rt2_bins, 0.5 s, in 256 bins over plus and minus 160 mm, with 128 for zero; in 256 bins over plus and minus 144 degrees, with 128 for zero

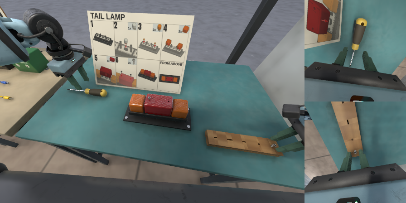R 340 -374 47, 1 0 -100, 100 -9 1, 23. L 544 326 67, 0 0 -100, -99 12 0, 46. Base. Head 4 52. Camera 213 5 384, 61 4 -79, 6 -100 0

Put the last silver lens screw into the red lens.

0 128 128 124 128 128 128 217 128 128 128 128 128 128 148 128 128 128 128 128
